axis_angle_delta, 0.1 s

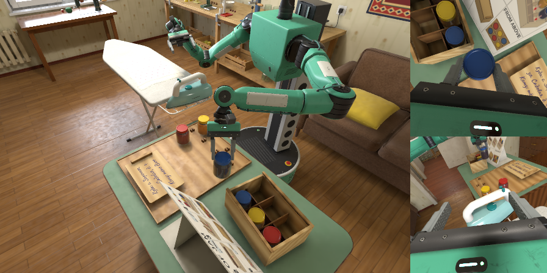R 558 -157 325, 4 96 -28, 99 -7 -10, 110. L 654 551 210, 21 47 -86, 92 -39 1, 55. Base. Camera 916 1042 803, -28 -69 -67, -93 38 -1

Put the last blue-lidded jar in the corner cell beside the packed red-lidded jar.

right position: 0.0 0.0 0.0; rotation: 0.59 -0.80 -0.05 0.1
left position: -1.5 3.2 0.4; rotation: 0.05 0.00 1.00 9.0; gripper: 4.4
base: 0.0 0.0 0.0
